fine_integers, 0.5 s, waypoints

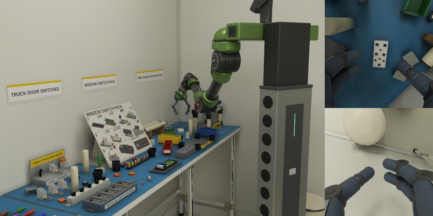R 219 -480 -3, 0 0 -100, 61 79 0, 13, tips 0 -15 146, 12 14 147, -12 15 147. L 680 106 133, -2 -3 -100, 50 86 -3, 53, tips 0 35 145, 12 -34 146, -12 -34 146. Base. Camera -1344 1406 545, 86 -49 -16, -50 -87 -1
21857,-47992,-277,-10127,-29720,-46,1271,0,-1536,14555,1152,1436,14678,-1151,1453,14651,67978,10554,13289,-8134,-30250,461,5264,0,3547,14521,1152,-3427,14637,-1152,-3427,14637,0,0,0

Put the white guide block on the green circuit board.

21871,-47985,-310,-10124,-29714,-44,1312,0,-1559,14563,1152,1470,14690,-1151,1486,14663,70820,9230,1054,-8018,-30328,594,5331,0,3567,14522,1151,-3481,14626,-1152,-3482,14627,12,-22,-1
